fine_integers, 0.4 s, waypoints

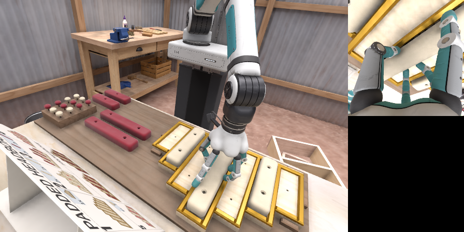R 558 371 68, 0 0 -100, 0 100 0, 52, tips 0 -34 146, 99 -33 140, 20 28 146, -20 28 146, -98 -32 141. Base. Camera 961 424 474, -73 -41 -54, -54 84 9
55827,37117,6784,-50,-31396,-33,5215,0,-3388,14618,9931,-3285,13982,1979,2772,14635,-2011,2777,14626,-9831,-3242,14085,0,0,0

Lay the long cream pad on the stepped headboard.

55805,37094,5952,-51,-31403,-37,3704,0,-2541,14308,9454,-3013,14305,1676,2057,14416,-1788,1991,14393,-9913,-3188,14014,-11,-7,-2
